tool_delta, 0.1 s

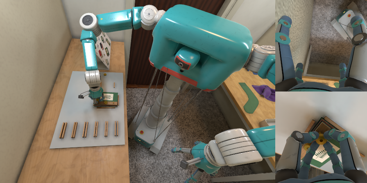R -162 723 451, -1 100 0, 9 0 100, 17, tips 0 -15 122, 16 0 122, 0 15 122, -15 0 123. L 268 495 74, 0 100 0, -87 0 49, 126, tips 0 73 123, 73 0 123, 0 -73 123, -73 0 123. Base. Camera 793, 11 79 60, 99 -13 0

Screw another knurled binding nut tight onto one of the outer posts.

R498499500500500494485t500511495i485500492m500486492r516500492 L500500500500500500500 B500500500
